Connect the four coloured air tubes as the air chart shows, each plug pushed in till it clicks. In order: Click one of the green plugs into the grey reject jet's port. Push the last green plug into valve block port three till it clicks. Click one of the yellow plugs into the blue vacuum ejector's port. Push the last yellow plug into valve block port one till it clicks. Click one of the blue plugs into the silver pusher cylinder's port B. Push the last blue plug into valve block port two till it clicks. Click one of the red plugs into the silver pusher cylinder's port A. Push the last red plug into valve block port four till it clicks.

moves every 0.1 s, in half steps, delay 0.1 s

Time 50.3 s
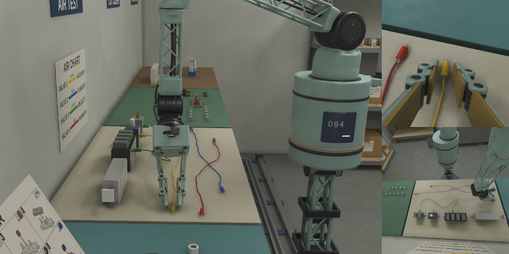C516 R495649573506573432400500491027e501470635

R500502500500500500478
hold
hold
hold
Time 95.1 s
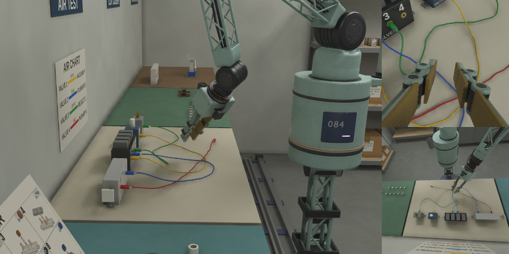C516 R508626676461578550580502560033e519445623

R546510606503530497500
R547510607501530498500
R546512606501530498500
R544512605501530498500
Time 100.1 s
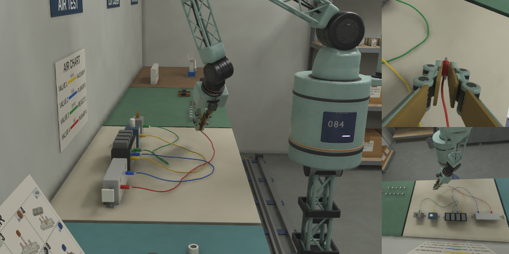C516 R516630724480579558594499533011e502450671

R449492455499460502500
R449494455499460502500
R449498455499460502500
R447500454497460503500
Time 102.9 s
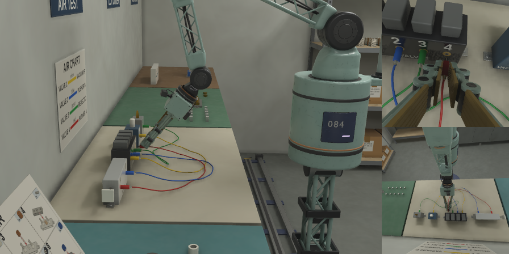C516 R463639688438579501501499600011e498456688

R484498500
R480498501
R476498500499500502500
R473498500
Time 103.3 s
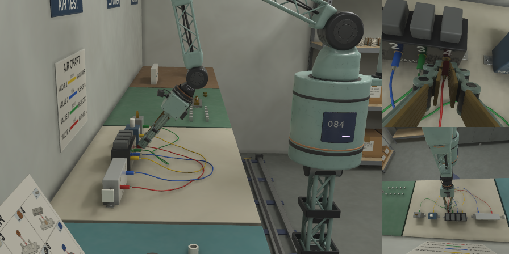C516 R461639688439579501501500600011e498455688

R473500500
R479500500
hold
hold
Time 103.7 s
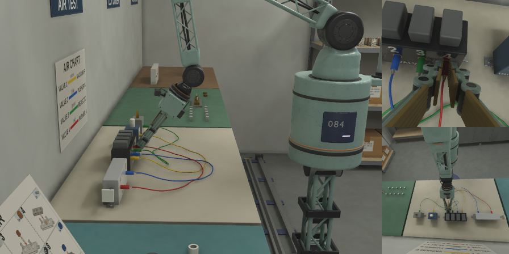C516 R460639688441581500501500600011e499454688

R489500501
R496498502
R502500501
R504500501
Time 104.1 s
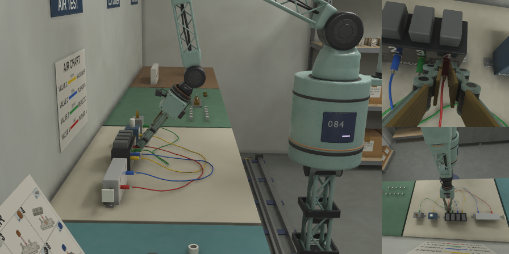C516 R460639688439580500501500600011e498455688

hold
hold
R504500501501500498523
hold
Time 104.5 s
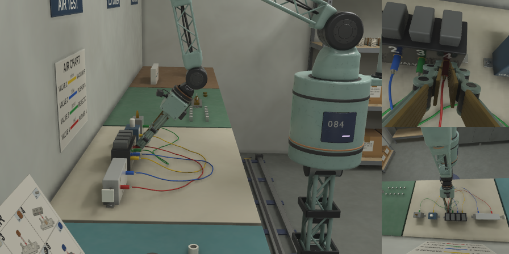C516 R460639688438579500501500600011e498456688

hold
hold
hold
hold
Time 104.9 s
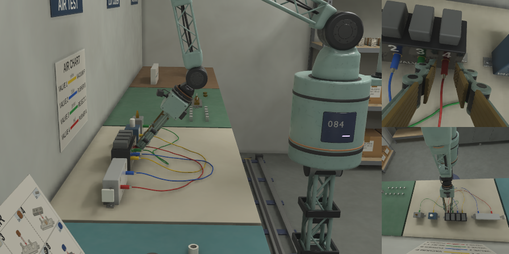C516 R460639689438579501501500600034e498455688

R503494500
R508484499
R517466499500500497500
R524444500500500494500
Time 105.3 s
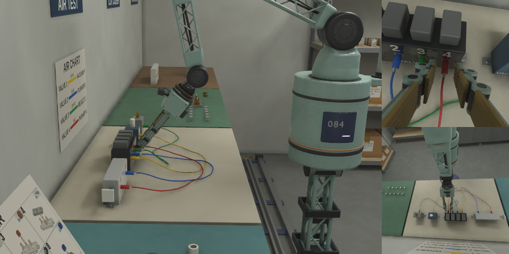C516 R462637689439579501501500600034e499454688

R531428501499500492540
R541424501499500492540
R544426501499500492540
R547426501501500490540
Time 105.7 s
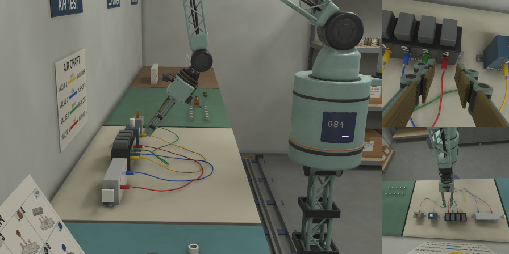C516 R469623689442582500501500600045e508438688

R544430501501500490529
R540440500499500492500
R530458499
R518472500500500494500
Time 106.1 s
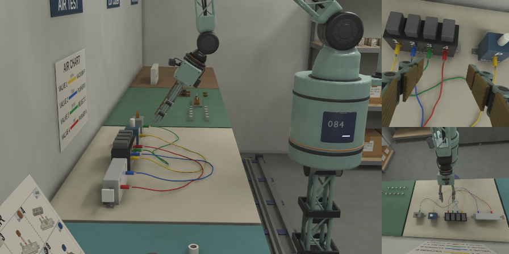C516 R477609689447585500501500600080e520421688

R511486499
hold
hold
hold
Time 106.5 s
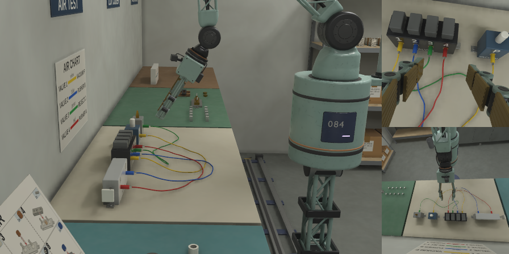C516 R480607689448586500501500600080e524416688

hold
R500498500
hold
hold
hold
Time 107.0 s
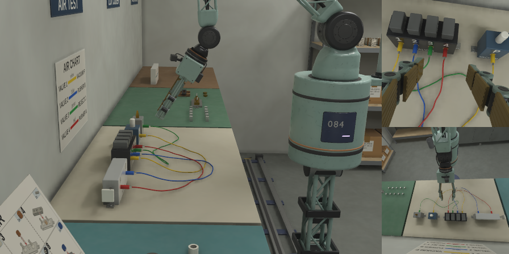C516 R479607689449586500501500600080e525416688

hold
hold
hold
hold
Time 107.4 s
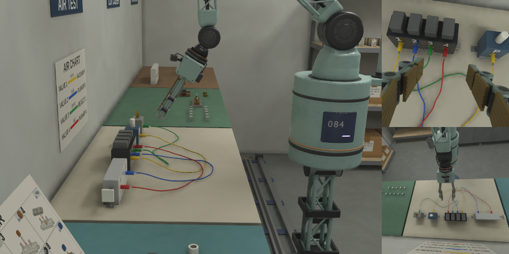C516 R479607689448586500501500600080e525416688

hold
hold
hold
hold
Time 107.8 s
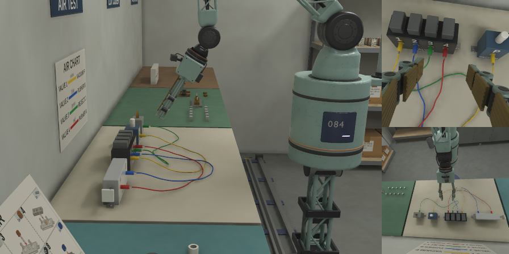C516 R479607689448586500501500600080e525416688

done
